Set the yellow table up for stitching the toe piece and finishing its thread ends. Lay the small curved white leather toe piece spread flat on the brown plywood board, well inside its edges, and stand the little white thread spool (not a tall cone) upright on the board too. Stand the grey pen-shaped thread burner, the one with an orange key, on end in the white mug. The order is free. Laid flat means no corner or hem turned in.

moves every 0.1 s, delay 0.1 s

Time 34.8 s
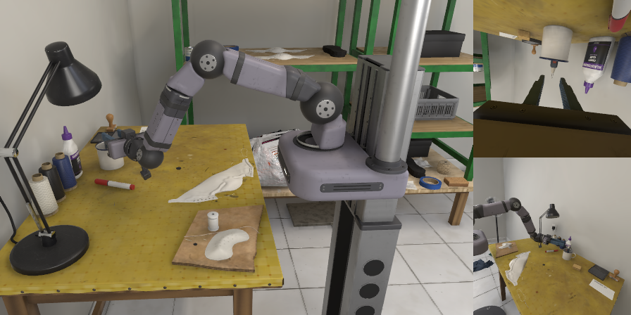C525 R398607533438507578422500438040e483540478

R514475482
R509483488
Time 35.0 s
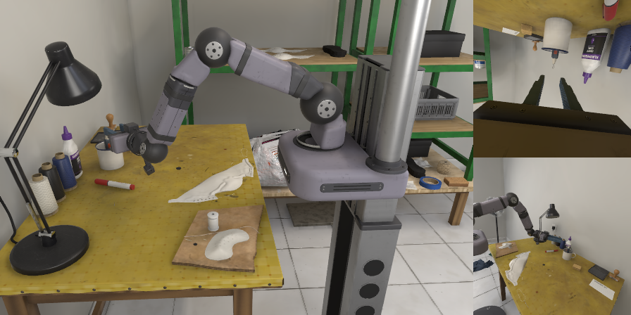C525 R402600528438507578422500438040e486533475

R505492494
hold
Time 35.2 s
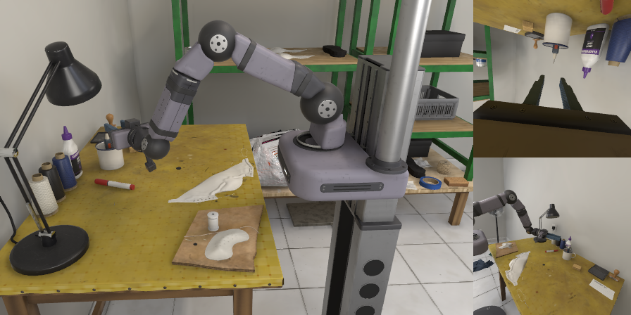C525 R403597526438507578421500438040e488529473

hold
hold
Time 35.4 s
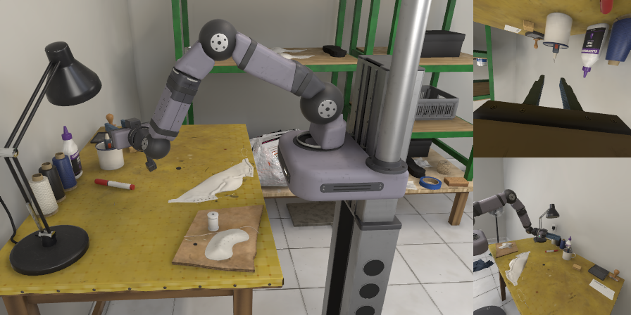C525 R404597526438507578421500438040e489528473

hold
hold
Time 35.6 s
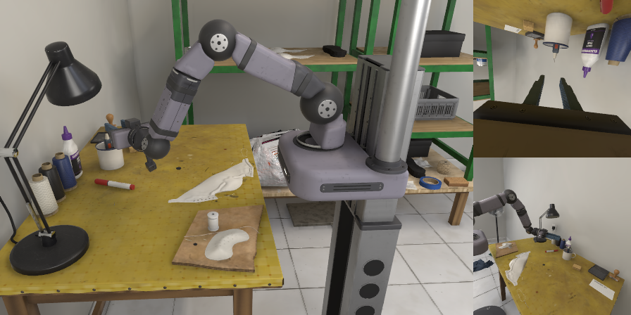C525 R403597526438507578421500438040e489528473

hold
hold
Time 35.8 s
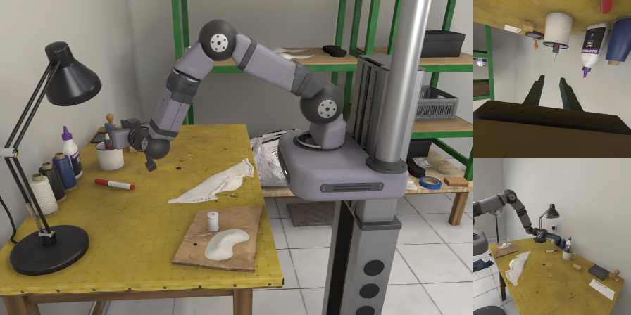C525 R403597526438507579421500438040e489528473

hold
hold
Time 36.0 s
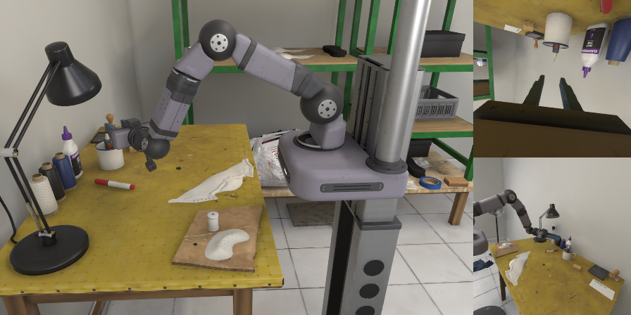C525 R403597526438507579421500438040e489528473

done
